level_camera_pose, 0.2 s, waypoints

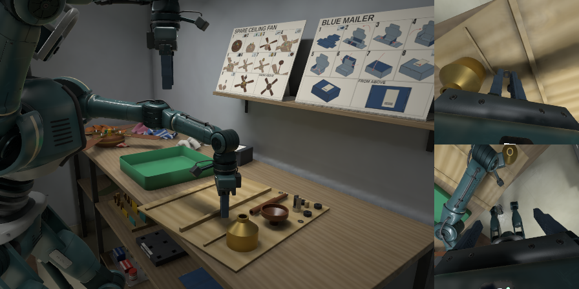R -118 54 764, 0 100 0, 10 0 -99, 110. L 24 422 810, 0 100 -1, -10 1 100, 16. Base. Camera 477, 0 26 96, 100 -1 0
R471513441500600500510500401110 L506605452500600499490501600016 B500500500

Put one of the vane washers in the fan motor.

L502594458500600500479500598000
